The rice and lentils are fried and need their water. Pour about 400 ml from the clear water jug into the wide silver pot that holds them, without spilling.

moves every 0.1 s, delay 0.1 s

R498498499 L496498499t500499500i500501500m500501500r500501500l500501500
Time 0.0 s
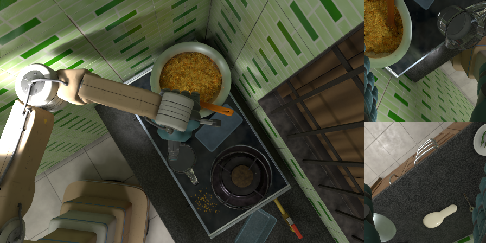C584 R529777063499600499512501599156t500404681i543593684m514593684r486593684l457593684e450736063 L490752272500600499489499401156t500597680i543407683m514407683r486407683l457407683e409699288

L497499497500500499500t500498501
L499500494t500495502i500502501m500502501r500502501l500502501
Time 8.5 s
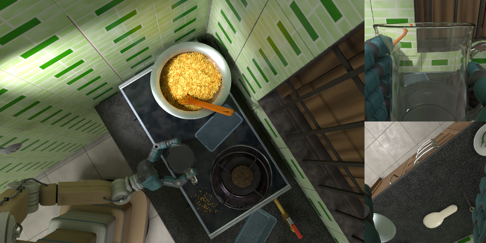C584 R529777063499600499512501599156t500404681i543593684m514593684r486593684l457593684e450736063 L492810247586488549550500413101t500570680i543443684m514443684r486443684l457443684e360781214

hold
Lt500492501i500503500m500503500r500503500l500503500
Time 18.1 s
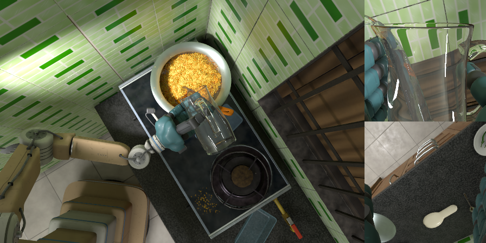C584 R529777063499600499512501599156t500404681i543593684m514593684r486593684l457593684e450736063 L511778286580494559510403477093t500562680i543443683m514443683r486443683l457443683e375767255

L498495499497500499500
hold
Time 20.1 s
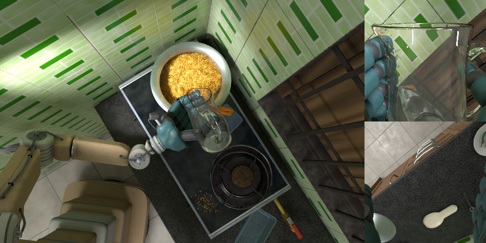C584 R529777063499600499512501599156t500404681i543593684m514593684r486593684l457593684e450736063 L512779284582491556531424442093t500562680i543443683m514443683r486443683l457443683e375768253

L493496488502500502500
L490496483504500503500
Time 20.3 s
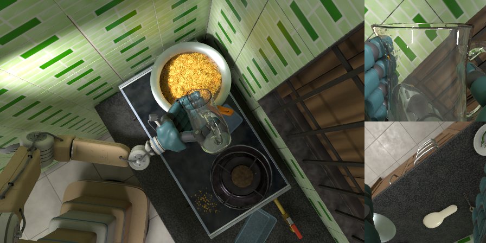C584 R529777063499600499512501599156t500404681i543593684m514593684r486593684l457593684e450736063 L512778283582490556531426441093t500562679i543443683m514443683r486443683l457443683e375769252

L487497477507500504500
L485499473509500505500
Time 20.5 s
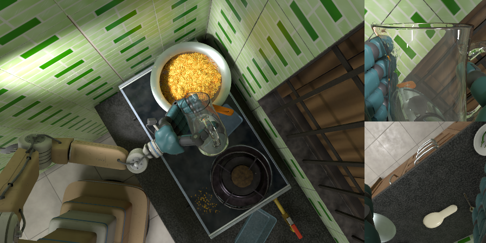C584 R529777063499600499512501599156t500404681i543593684m514593684r486593684l457593684e450736063 L510778279583490555534430437093t500562679i543443683m514443683r486443683l457443683e373770250

L483503469510500506500
L483505468511500507500
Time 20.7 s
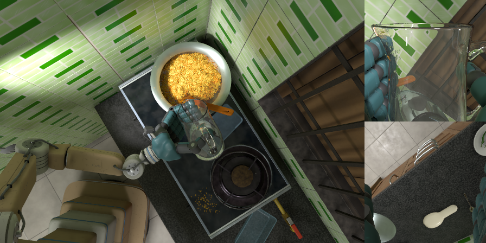C584 R529777063499600499512501599156t500404681i543593684m514593684r486593684l457593684e450736063 L507779274583490555537437432093t500562679i543443683m514443683r486443683l457443683e369772245

L483508469512500507500
L483511470512500507500
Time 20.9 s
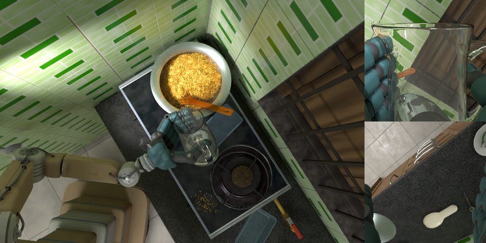C584 R529777063499600499512501599156t500404681i543593684m514593684r486593684l457593684e450736063 L504780268583489554540444428093t500562679i543443683m514443683r486443683l457443683e365775238

L484515472512500507500
L486518474512500507500
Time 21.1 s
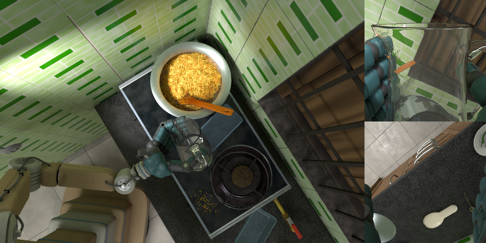C584 R529777063499600499512501599156t500404681i543593684m514593684r486593684l457593684e450736063 L499784260584489553545457421093t500562679i543443683m514443683r486443683l457443683e362777230

L488521478512500507500
L490523481511500507500
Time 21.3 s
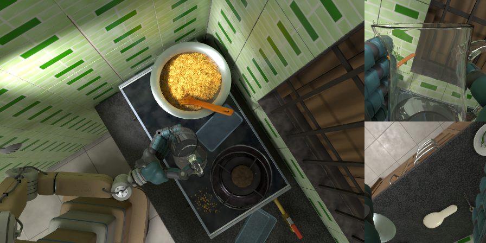C584 R529777063499600499512501599156t500404681i543593684m514593684r486593684l457593684e450736063 L496788254584488552547469417093t500562679i543443683m514443683r486443683l457443683e359779223

L492523485509500507500
L493522489508500506500
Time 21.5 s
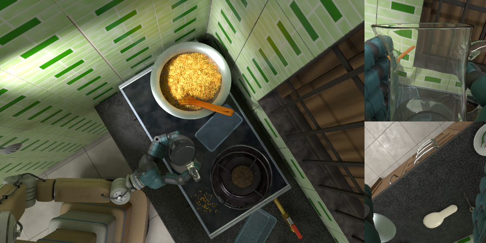C584 R529777063499600499512501599156t500404681i543593684m514593684r486593684l457593684e450736063 L494794250585488552549480415093t500562679i543443683m514443683r486443683l457443683e358780217

L495520493507500505500
L496518496505500504500
